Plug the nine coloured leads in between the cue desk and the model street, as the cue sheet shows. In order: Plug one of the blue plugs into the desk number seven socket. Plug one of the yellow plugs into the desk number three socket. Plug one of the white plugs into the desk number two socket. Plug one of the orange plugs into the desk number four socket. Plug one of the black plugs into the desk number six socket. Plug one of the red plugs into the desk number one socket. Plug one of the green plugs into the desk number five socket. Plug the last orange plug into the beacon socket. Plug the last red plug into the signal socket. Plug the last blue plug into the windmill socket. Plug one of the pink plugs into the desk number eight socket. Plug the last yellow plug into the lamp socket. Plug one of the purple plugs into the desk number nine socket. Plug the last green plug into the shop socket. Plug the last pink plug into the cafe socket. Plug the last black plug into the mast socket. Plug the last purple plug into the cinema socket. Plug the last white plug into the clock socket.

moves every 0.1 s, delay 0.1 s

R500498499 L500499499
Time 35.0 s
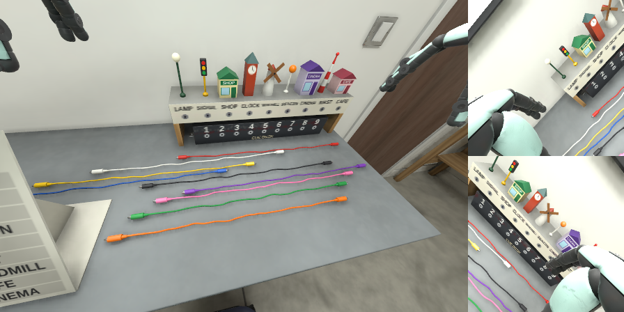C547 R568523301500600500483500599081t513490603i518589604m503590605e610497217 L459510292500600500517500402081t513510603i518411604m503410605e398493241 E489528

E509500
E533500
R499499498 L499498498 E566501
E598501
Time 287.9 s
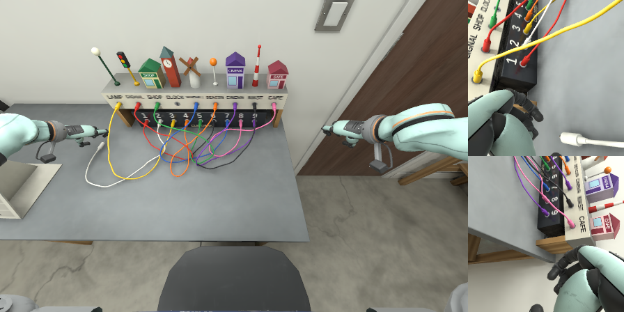C557 R579594325530590530430500571023t513515590i513564591m505537562e630531244 L368617347477593529422500437029t512489590i513432591m505463562e368561251 E500546

hold
hold
hold
hold
L500502498501505501500t501495500i500505500
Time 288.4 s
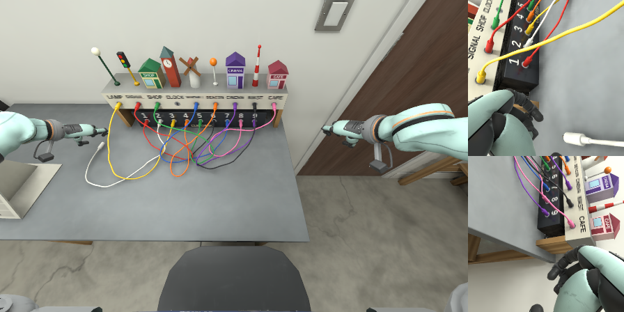C557 R579594325530590530430500571023t513515590i513564591m505537562e630531244 L368616347477593529422500437029t512489590i513432591m505463562e368561251 E500546

L499505497502510502500
L498506497502511502500i500505500
L498506497502511501500i501505500
L499506497502510501500t501498500i501505500
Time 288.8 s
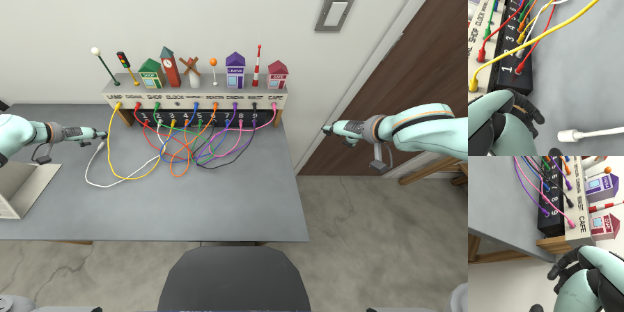C557 R579594325530590530430500571023t513515590i513564591m505537562e630531244 L368619346479592534414499449022t513484590i513437592m505463562e369564251 E500546

L499506497502508501500i500505500
L499507498501506501500t500498500i500505500
L499507498501504501500t500497500i500505500
L501508499t500496500i501505500
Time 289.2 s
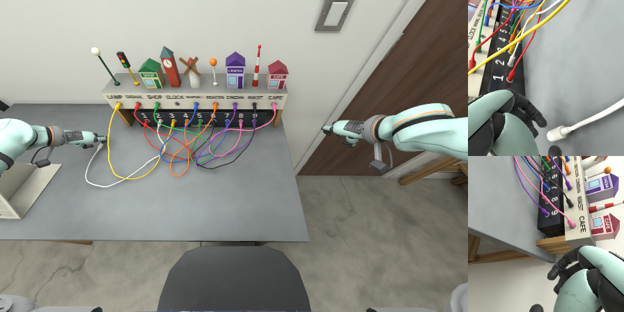C557 R579594325530590530430500571023t513515590i513564591m505537562e630531244 L367622346482591539409500459016t514482590i514443592m505463562e370568252 E500546

L500509499t501496500i501505500
L500506499t501496500i501505500
L501503499t500496500i500505500
Lt500496500i500505500
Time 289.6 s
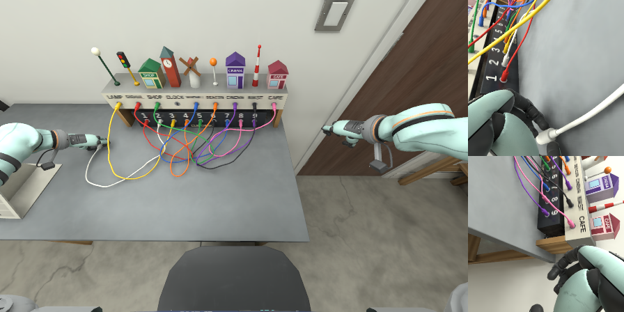C557 R579594325530590530430500571023t513515590i513564591m505537562e630531244 L367626346483590539408500460009t515478591i515449591m505463562e371571253 E500546

Li500505500
Lt500501500i500501500
Lt501495497i501505497m500500499
Lt501489495i502510494m500500497
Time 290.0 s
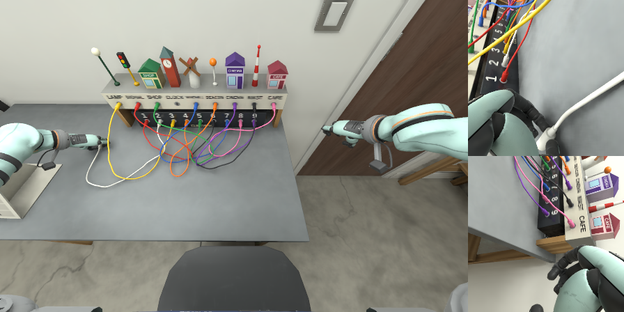C557 R579594325530590530430500571023t513515590i513564591m505537562e629531244 L367626346483590539408500460006t514476591i515451591m505463562e371571253 E500546

Lt502485493i503513492
Lm500500497
Lt502487494i503514492m500500497
hold
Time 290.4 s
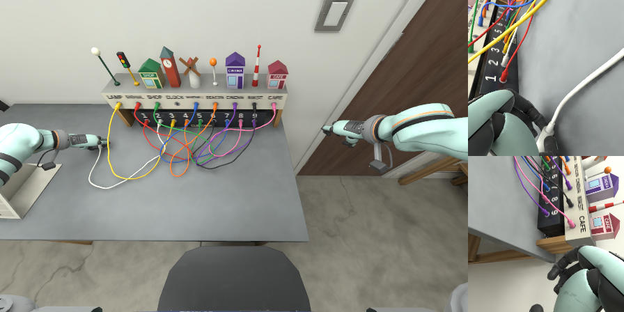C557 R579594325530590530430500571023t513515590i513564591m505537562e630531244 L367626346483590539408500460002t515472589i515452590m505463559e371571253 E500546

Li503515492m500500497
Lt501487494
L499499499
L499490499i503514491m500500498
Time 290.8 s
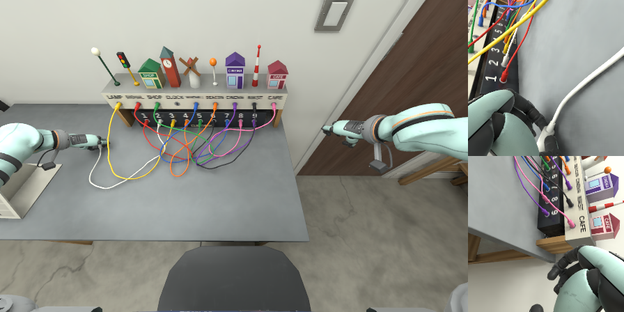C557 R579594325530590530430500571023t513515590i513564591m505537562e629531244 L367626346483590539408500460002t515472589i516453591m506463556e371571253 E500546

L501477499
L506460499500502500500t500491496i502511493m500500498e493476499
L511446500499504499500t499496499i501507496m500499498e494470500
L518440501499506499500e496471503
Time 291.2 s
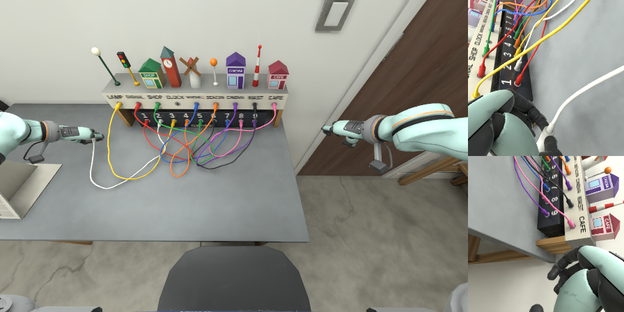C557 R579594325531590530430500571023t513515590i513564591m505537562e630531244 L368617346483590539408499461002t515472589i516453591m506463554e369565252 E500546

L525442502499507499500t501493497i501509494e498474506
L534448503499508499500t501490496i502510493
L542455504499508499500t502489495i503512492
L549465504499508499500t502487494i503513491
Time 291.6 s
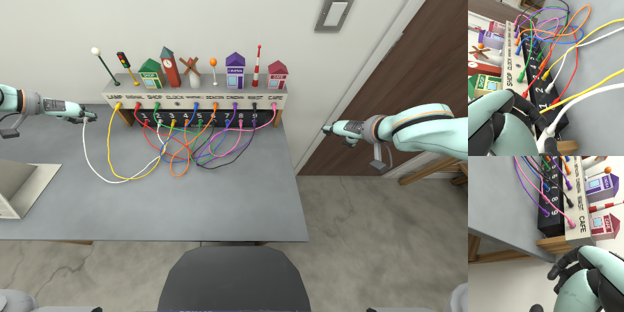C557 R579594325530590530430500571023t513515590i513564591m505537562e630531244 L379593347487591539405500470003t514473590i516453591m506462553e368553253 E500546

L556474504499508499500t502486493i502514490
L559482505499508499500t502486494i503514491
L560489506499508500500
L561496507499507499500t502487494
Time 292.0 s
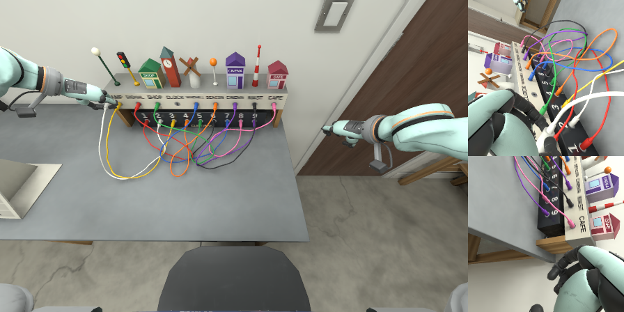C557 R579594325531590530430500571023t513515590i513564591m505537562e630531244 L406581350493592538401499483002t514472589i516453591m506462552e370551260 E500546

L561501507499507499500
L560505509499508499500
L557510512499509499500
L549520515499508500500
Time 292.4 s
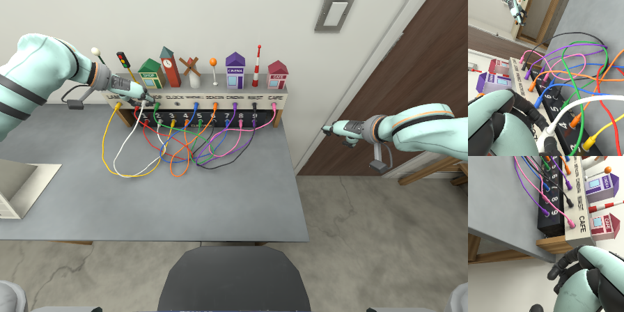C557 R579594325530590530430500571023t513515590i513564591m505537562e630531244 L433583353497593537400499494002t514472589i516453591m506462552e378555273 E500546

L538528516499506500500e528517527
L522528513500504499500e520516516
L508523509
L501514506
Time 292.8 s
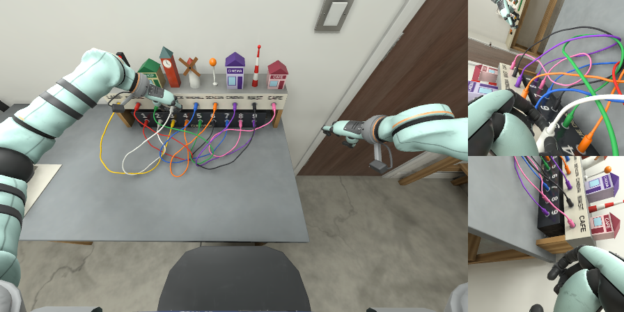C557 R579594325530590530430500571023t513515590i513564591m505537562e629531243 L447594360501594535400500503002t514472589i516453591m506462552e389562284 E500546

L499505504t502489495i503513491
L499500503t501494498i502509494
L499499503t501496499i502507495
hold
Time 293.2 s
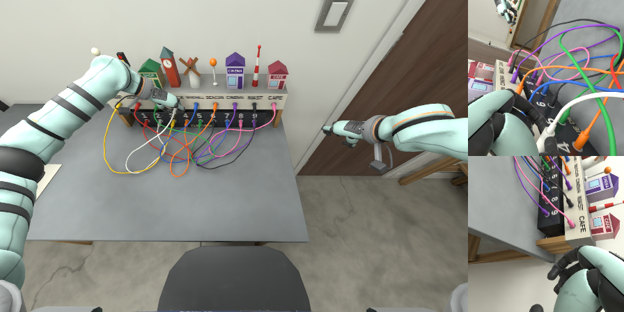C557 R579594325530590530430500571023t513515590i513564591m505537562e630531244 L448597362501593536400500503003t515473590i516453591m506462552e391565285 E500546

hold
Li500506496
hold
L500498499
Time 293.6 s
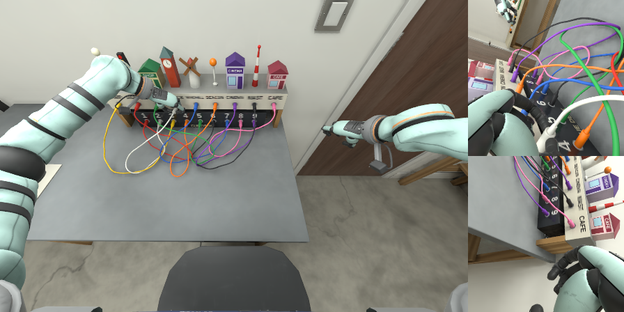C557 R579594325530590530430500571023t513515590i513564591m505537562e630531244 L447597362501593536400500503004t515474590i517453591m506462552e392565286 E500546

hold
hold
L499498499
hold
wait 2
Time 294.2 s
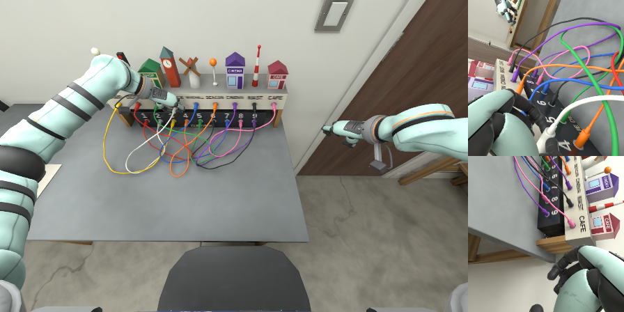C557 R579594325530590530430500571023t513515590i513564591m505537562e629531244 L447597362501593536400500503004t515474590i516453591m506462552e392564286 E500546

L500498501499499500500t501493497i501507496
L500497503498498500500
L500498504
L500498505500499500500
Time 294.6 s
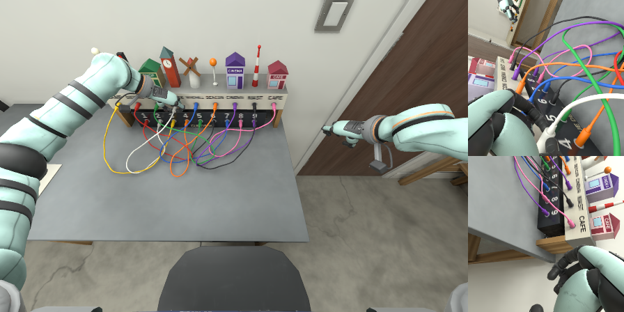C557 R579594325530590530430500571023t513515590i513564591m505537562e630531244 L447597364500594534400500501003t515474590i516453591m506462552e393564286 E500546

L500498504
Lt501492497i502508495
Lt501490496i502509494
L499499500t500491497i501509495
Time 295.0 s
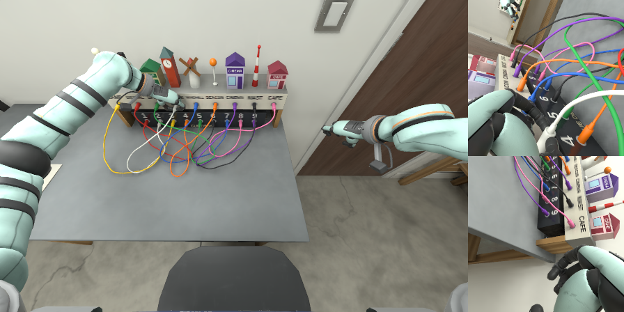C557 R579594325530590530430500571023t513515590i513564591m505537562e629531244 L447597365500594534400500500003t515474590i517454591m506462552e394564288 E500546

Lt500493498i499507496
Lt500491497i500508495
Lt501489495i502511493
L499499501t502487494i503512492
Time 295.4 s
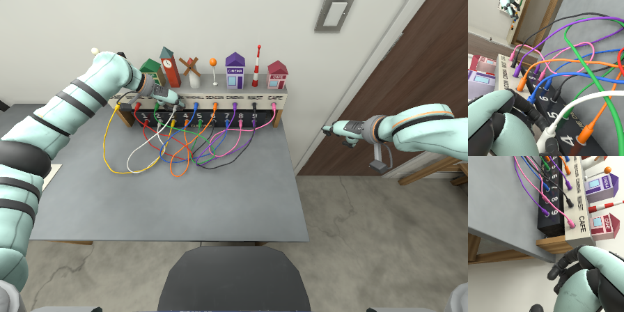C557 R579594325530590530430500571023t513515590i513564591m505537562e629531244 L447597365500594534400500500003t515474590i516453591m506462552e394564288 E500546

L499499502t502485493i503514491
L499498502t502484492i504515489
L499498503
L498499504
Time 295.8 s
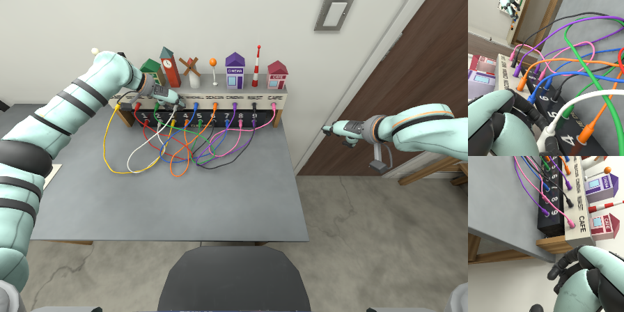C557 R579594325530590530430500571023t513515590i513564591m505537562e629531244 L448597366500594534400500500002t515473590i516453591m506462552e394564288 E500546

L498499505
L498499506
L498499506
L498499507
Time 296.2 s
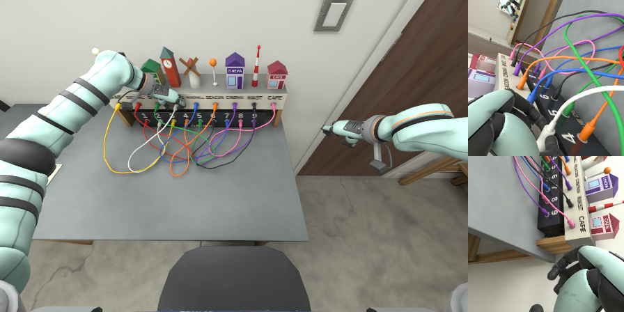C557 R579594326530590530430500571023t513515590i513564591m505537562e629531245 L447597367500594534400500501002t516472589i516453591m506462552e395564290 E500546

L498499508t500486494
hold
hold
Lt500485493i504515490
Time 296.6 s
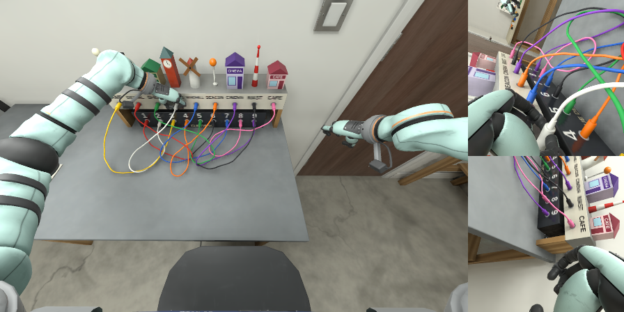C557 R579594326530590530430500571023t513515590i513564591m505537562e629531245 L447597369500594534400500501002t517472589i516453591m506462552e397564290 E500546

hold
Lt500489495i503512493
L498498501t500496499i501504498
L498498499t500501500i500500499
L498498499t500502500i500499500
L498497498t500502500i500499500
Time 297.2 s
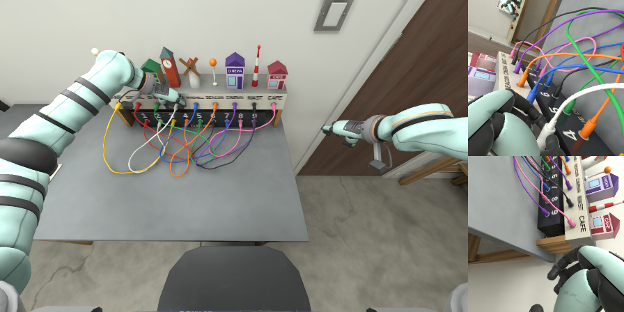C557 R579594325530590530430500571023t513515590i513564591m505537562e629531244 L447597368500594534400500500003t517472589i515452591m506462552e396564290 E500546

L499494497t500503500i500499500
L499491496t499506501i499494499m500500502
L499484493t497511501i498487499m500501505
L499477490t496514502i497481499
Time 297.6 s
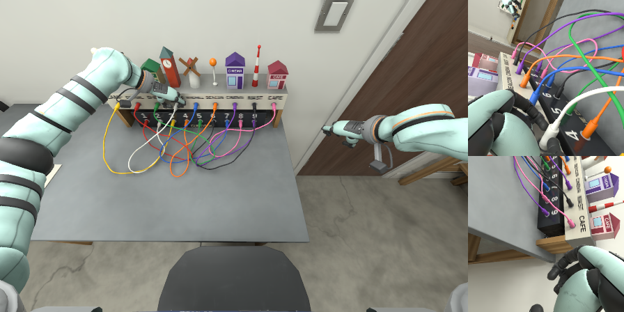C557 R579594325530590530430500571023t513515590i513564591m505537562e629531243 L447595367500594534400500500010t517478589i515447591m506462553e395563289 E500546

L496469487t497512502i498485500m500500505
L492463482t497507501i499492500m500500505
L486463472t499503500
L481468462m500500503
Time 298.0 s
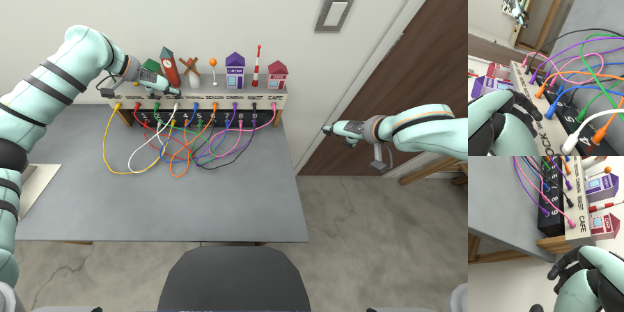C557 R579594325530590530430500571023t513515590i513564591m505537562e629531243 L444581360500594535400500500031t513491591i513430591m506463560e390557286 E500546

L477477456
L475486454
L476493455
L479499460
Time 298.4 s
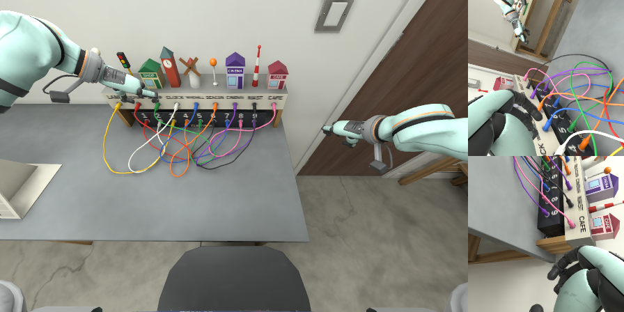C557 R579594325530590530430500571023t513515590i513564591m505537562e630531244 L434572342500593536400500500032t513491591i513430591m506463562e377550272 E500546

L487502473e487488473
L494502486
L497501494
L499499498
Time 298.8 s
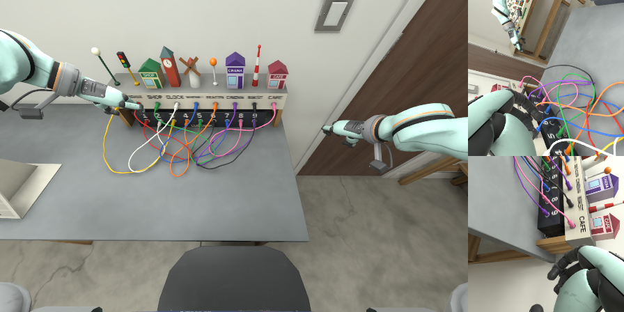C557 R579594325530590530430500571023t513515590i513564591m505537562e630531244 L429573332500594535400500500032t513491591i513430591m506463562e370544259 E500546

hold
hold
hold
hold
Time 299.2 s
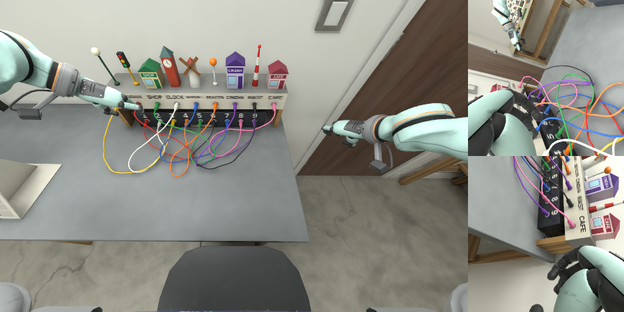C557 R579594325530590530430500571023t513515590i513564591m505537562e630531244 L429573332500594534400500500032t513491591i513430591m506463562e369544258 E500546

hold
hold
hold
hold
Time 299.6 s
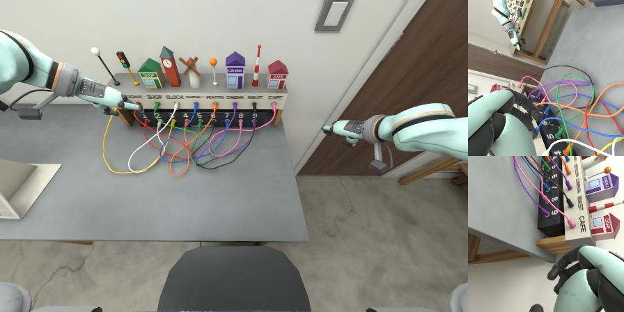C557 R579594325530590530430500571023t513515590i513564591m505537562e630531244 L429573332500594534400500500032t513491591i513430591m506463562e369544258 E500546

done
